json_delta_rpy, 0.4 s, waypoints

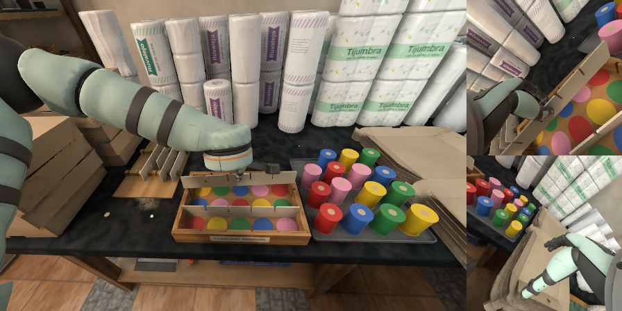R 350 -438 208, -1 0 -100, 100 0 -1, 81, tips 13 -10 103, 18 89 104, 3 90 105. L 499 97 107, 0 0 -100, -98 -19 0, 0, tips 12 -33 105, 18 -46 105, 4 -45 105. Base. Head 14 29. Camera 193 21 450, 73 21 -65, 24 -97 -5

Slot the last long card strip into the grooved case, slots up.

{"right": {"position": {"x": 0.6, "y": -0.4, "z": -0.8}, "rotation": {"roll": -0.1, "pitch": -0.3, "yaw": 0.0}}, "left": {"position": {"x": 0.5, "y": -1.9, "z": -8.0}, "rotation": {"roll": -0.7, "pitch": -1.4, "yaw": -3.1}, "grip": 0.01, "thumb": {"thumb_x": 0.7, "thumb_y": -4.0, "thumb_z": -1.5}, "index": {"index_x": -0.2, "index_y": 3.1, "index_z": -1.0}, "middle": {"middle_x": 0.1, "middle_y": 2.1, "middle_z": -1.2}}, "base": {"forward": -0.3, "left": -0.2, "turn_left": 0.0}, "head": {"pan": -0.2, "tilt": 0.2}}
